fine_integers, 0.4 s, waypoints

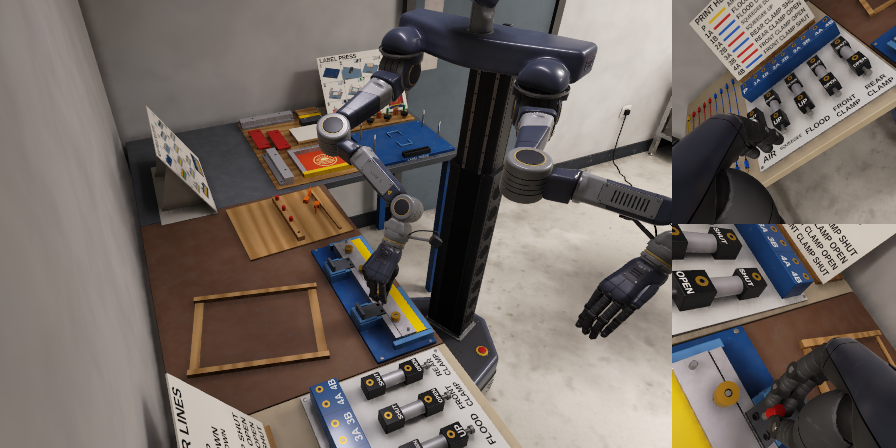R 512 96 95, -1 0 -100, 100 10 -1, 3, tips 14 37 124, 25 55 126, 6 55 125, -10 43 56, -22 42 51. L 401 561 274, 0 0 -100, -92 38 0, 96, tips 15 12 123, 21 -106 124, 4 -106 125, -13 -107 122, -28 -104 102. Base. Camera 1257 632 1014, -58 -55 -60, -68 73 -1
51182,9631,9501,-21123,-23236,125,273,1443,3731,12398,2509,5485,12567,641,5521,12502,-984,4290,5581,-2185,4178,5096,40124,56096,27355,17403,-26099,4,9600,1507,1198,12309,2107,-10565,12424,400,-10619,12530,-1252,-10690,12154,-2812,-10437,10222,0,0,0

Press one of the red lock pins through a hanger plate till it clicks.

51264,9669,8313,-20997,-23314,-13,0,1726,5233,11875,2172,4434,12160,598,4921,12197,-1009,4287,5574,-2138,4145,5139,40105,55996,27352,17409,-26108,7,9600,1507,1197,12309,2107,-10565,12424,400,-10618,12530,-1252,-10691,12154,-2812,-10437,10222,2,3,-1
